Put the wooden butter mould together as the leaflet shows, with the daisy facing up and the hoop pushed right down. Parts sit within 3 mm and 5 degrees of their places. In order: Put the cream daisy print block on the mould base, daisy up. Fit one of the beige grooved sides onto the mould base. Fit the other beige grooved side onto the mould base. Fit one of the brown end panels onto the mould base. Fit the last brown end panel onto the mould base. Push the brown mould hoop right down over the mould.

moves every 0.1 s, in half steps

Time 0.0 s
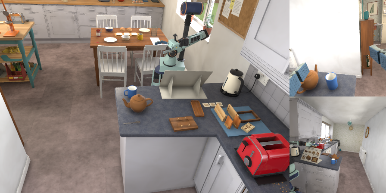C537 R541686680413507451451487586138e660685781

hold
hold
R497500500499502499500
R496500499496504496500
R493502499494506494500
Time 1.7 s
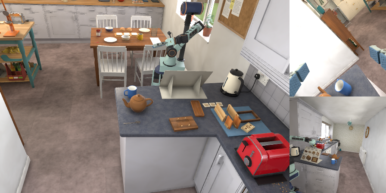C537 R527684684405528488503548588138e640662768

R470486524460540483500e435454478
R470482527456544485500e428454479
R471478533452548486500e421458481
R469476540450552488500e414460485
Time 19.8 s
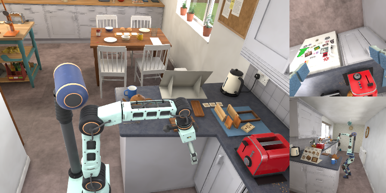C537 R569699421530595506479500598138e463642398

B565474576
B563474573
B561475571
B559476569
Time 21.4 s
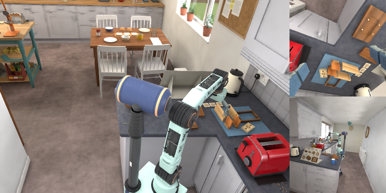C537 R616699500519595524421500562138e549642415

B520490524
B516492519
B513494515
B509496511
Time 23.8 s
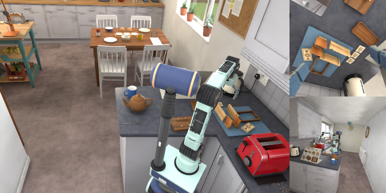C537 R643699541517595526417500556138e583642451

R518512498500502500492
R541528498500506500476
R569546498500510500500
R590558497500514500470
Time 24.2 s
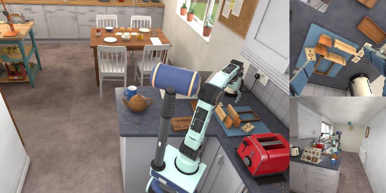C537 R654706541518595524420500560112e586642454

R603568495500516500500
R609570495499516499486
R610570494500516497500
R609572495501518499489
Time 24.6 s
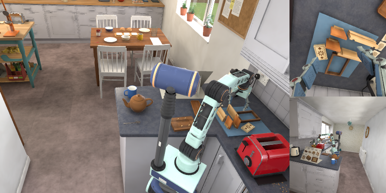C537 R678722540521595521428500569089e597645465

R609572495500518500500
R607570496500516500497
R603566495500516497500
R592558495500514497500
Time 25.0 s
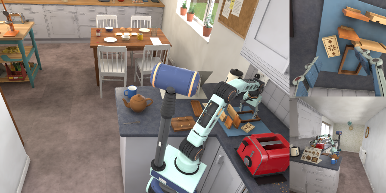C537 R701737539523596518437500578082e613653476

R568544500501510499500
R544528498501506499500
R521512498
hold
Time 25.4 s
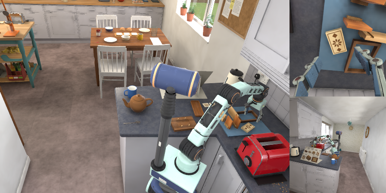C537 R709742539523596518440500580082e621658480

hold
hold
hold
R504520504
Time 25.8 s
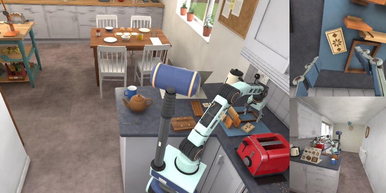C537 R709742539524595518440500580082e621658480

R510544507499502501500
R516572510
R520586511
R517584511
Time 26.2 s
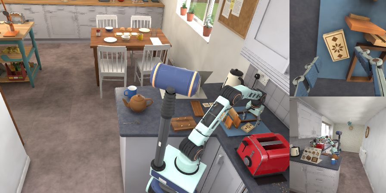C537 R713759541523596517441500581082e626663484

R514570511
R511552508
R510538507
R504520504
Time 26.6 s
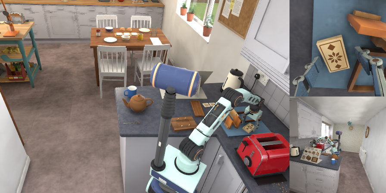C537 R715769543523596517441500581082e631669487

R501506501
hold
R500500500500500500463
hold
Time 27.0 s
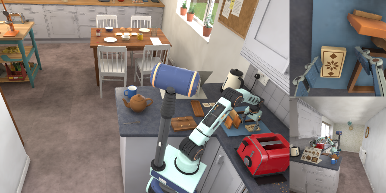C537 R715769543523596517441500581080e631669487

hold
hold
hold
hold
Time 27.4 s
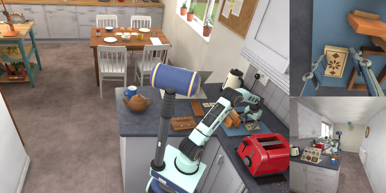C537 R715768543524596517441501581048e630668487

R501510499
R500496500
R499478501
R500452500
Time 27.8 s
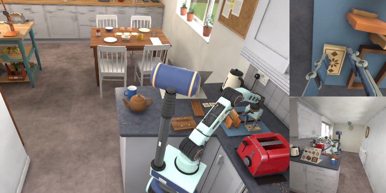C537 R715765543523596517441500581046e630668487

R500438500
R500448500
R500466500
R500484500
